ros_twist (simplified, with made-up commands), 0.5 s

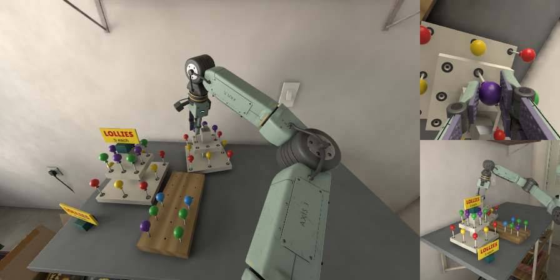R 702 298 188, 19 22 -96, 62 73 29, 22. Base. Camera 238 35 471, 77 33 -54, 39 -92 0

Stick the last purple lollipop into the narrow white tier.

twist: {linear: {x: 0.001, y: 0.000, z: -0.002}, angular: {x: 0.00, y: 0.00, z: 0.00}}
gripper: {position: 0.034}
cmd_vel: {linear: {x: 0.000, y: 0.000}, angular: {z: 0.000}}
